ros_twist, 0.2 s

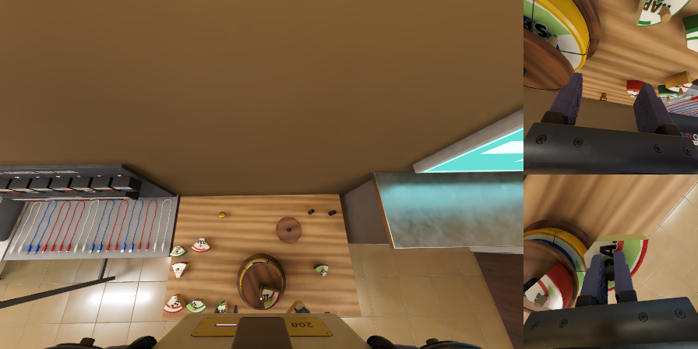R -47 -156 1067, 22 -21 -95, -68 -73 0, 12. L -46 138 1035, 41 6 -91, -14 99 0, 64. Base. Head 0 69. Camera 216 0 1878, 36 0 -93, 0 -100 0

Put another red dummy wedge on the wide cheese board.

right_twist: {linear: {x: -0.209, y: 0.191, z: 0.035}, angular: {x: 0.01, y: -0.01, z: -0.55}}
right_gripper: {position: 0.000}
left_twist: {linear: {x: -0.059, y: 0.291, z: -0.091}, angular: {x: -0.01, y: 0.10, z: 0.66}}
left_gripper: {position: 0.064}
cmd_vel: {linear: {x: 0.000, y: 0.000}, angular: {z: 0.00}}
head: {pan: 0.00, tilt: 0.00}
